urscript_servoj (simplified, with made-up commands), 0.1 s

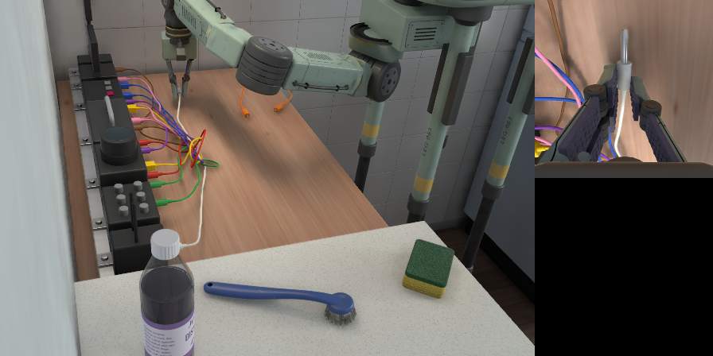R joints -27 105 81 105 -107 -95 19, 648 -221 50, 0 0 -100, -99 15 0, 12. Torso joints 577. Base. Camera 930 1130 714, -31 -77 -56, -94 33 7
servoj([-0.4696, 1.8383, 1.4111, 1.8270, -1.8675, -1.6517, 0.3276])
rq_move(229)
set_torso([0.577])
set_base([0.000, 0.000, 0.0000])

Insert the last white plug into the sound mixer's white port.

servoj([-0.5621, 1.8812, 1.3451, 1.8733, -1.9333, -1.6833, 0.2816])
rq_move(254)
set_base([0.000, 0.000, -0.0001])
